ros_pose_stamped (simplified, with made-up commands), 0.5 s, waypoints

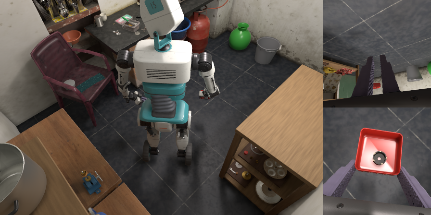R 424 -319 412, 48 0 -88, 0 -100 0, 90. L 323 198 423, 30 -68 -67, 91 41 0, 14. Base. Camera -988 -162 2040, 61 12 -79, 12 -99 -5
right_pose: {position: {x: 0.4237, y: -0.3192, z: 0.4122}, orientation: {x: -0.969, y: 0.002, z: -0.249, w: 0.001}}
right_gripper: {position: 0.0897}
left_pose: {position: {x: 0.3228, y: 0.1976, z: 0.4235}, orientation: {x: 0.497, y: 0.766, z: -0.223, w: 0.340}}
left_gripper: {position: 0.0141}
base: {forward: 0.0000, left: 0.0000, turn_left: 0.000}

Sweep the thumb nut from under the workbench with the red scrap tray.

right_pose: {position: {x: 0.4239, y: -0.3192, z: 0.4127}, orientation: {x: -0.968, y: 0.002, z: -0.249, w: 0.001}}
right_gripper: {position: 0.0867}
left_pose: {position: {x: 0.3235, y: 0.1983, z: 0.4236}, orientation: {x: 0.496, y: 0.767, z: -0.220, w: 0.342}}
base: {forward: 0.0000, left: 0.0000, turn_left: -0.114}
